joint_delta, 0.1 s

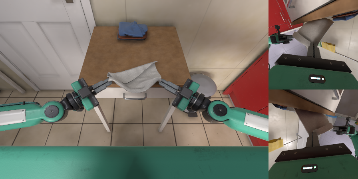R joints 23 66 -59 138 122 14 85, 437 -113 871, 60 80 0, -73 55 -40, 3. L joints 49 68 -88 139 116 25 95, 436 103 877, 60 -80 0, 73 55 40, 2. Torso joints 511. Base. Head 0 56. Camera 124 0 1289, 56 0 -83, 0 -100 0

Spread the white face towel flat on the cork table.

R562513430500454523556498 L500500500500499499500498 B500500500 E500500
